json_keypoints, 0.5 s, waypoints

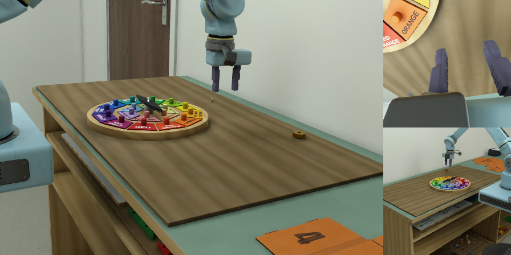R 607 11 880, 1 1 -100, 99 -11 1, 41. Base. Camera 3 -894 1126, 48 82 -31, 87 -50 4
{"arm": {"points": [605.2, 9.6, 999.7, 576.1, 14.2, 879.4, 637.0, 7.6, 880.0]}, "base": [0.0, 0.0, 0.000]}

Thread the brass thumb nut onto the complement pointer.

{"arm": {"points": [720.9, -102.6, 991.3, 690.9, -96.6, 871.3, 751.1, -108.2, 871.3]}, "base": [0.0, 0.2, 0.000]}
